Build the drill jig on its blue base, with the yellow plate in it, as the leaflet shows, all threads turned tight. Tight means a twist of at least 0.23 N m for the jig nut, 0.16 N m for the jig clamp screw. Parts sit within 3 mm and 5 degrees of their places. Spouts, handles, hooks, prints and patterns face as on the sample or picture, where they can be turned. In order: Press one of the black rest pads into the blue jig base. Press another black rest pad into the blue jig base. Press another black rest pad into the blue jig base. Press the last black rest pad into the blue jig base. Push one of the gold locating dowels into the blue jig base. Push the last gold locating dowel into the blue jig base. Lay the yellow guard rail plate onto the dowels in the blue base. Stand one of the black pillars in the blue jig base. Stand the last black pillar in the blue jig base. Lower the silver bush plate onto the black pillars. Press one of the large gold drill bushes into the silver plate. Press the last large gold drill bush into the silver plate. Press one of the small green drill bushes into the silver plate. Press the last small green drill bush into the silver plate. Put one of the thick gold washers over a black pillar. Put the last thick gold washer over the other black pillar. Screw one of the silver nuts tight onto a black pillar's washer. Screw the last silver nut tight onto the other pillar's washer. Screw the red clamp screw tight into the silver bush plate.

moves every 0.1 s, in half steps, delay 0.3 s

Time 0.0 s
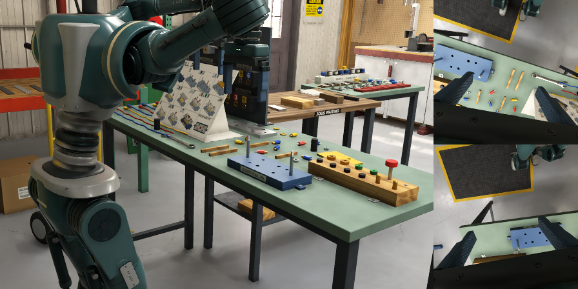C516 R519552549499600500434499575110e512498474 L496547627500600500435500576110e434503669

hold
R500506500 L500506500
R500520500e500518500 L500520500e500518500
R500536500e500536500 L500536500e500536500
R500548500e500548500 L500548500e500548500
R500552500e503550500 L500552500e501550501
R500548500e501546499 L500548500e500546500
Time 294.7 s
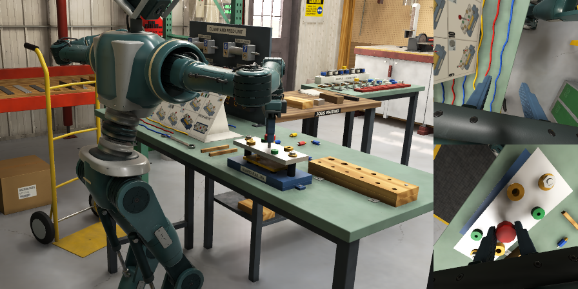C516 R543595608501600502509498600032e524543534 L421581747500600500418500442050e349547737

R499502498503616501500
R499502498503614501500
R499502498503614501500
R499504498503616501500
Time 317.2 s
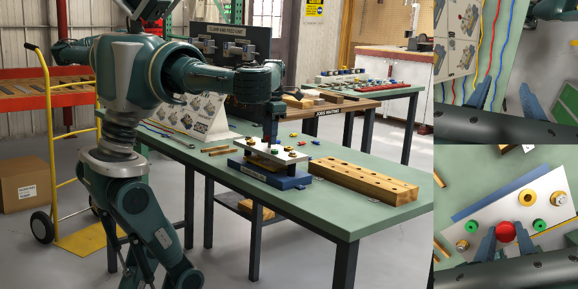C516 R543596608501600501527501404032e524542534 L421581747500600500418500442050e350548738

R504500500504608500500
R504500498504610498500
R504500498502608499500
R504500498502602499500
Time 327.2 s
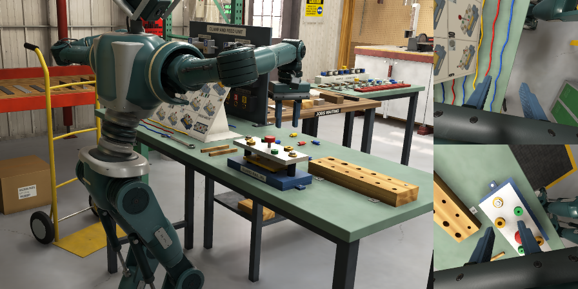C516 R555580592500600503403501475041e514531529 L421580747500600500418500442050e350548738

R527488462497500499500
R516492478
R507496491
R503498497
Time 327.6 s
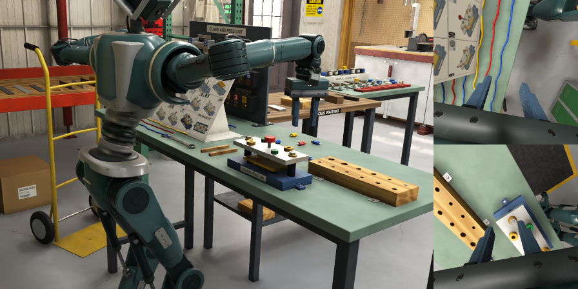C516 R564576580500600503403501475041e509527527 L421581747500600500418500442050e349548738

hold
hold
hold
hold
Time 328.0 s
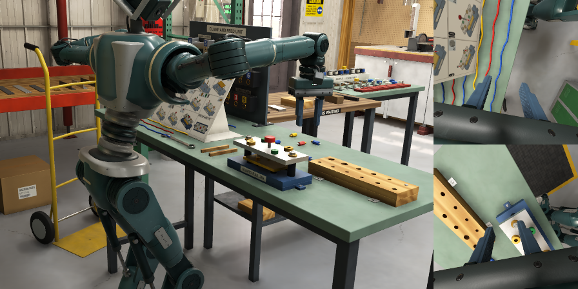C516 R566575578501600502403501475041e509526527 L421581747500600500418500442050e349548738

hold
hold
hold
hold
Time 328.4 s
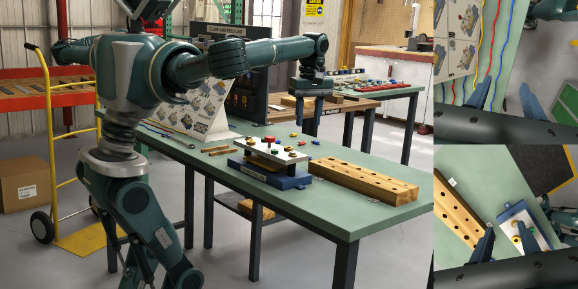C516 R566575578501600502403501475041e509526527 L421581747500600500418500442050e349548738

hold
hold
hold
hold
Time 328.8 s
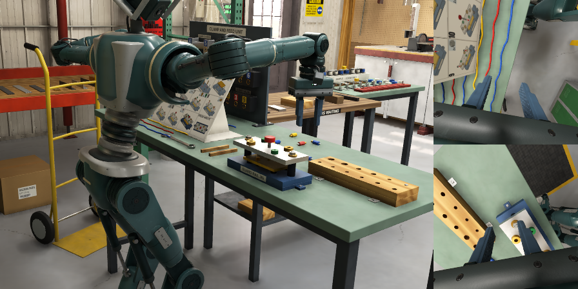C516 R566575578501600502403501475041e509526527 L421581747500600500418500442050e350548738

done
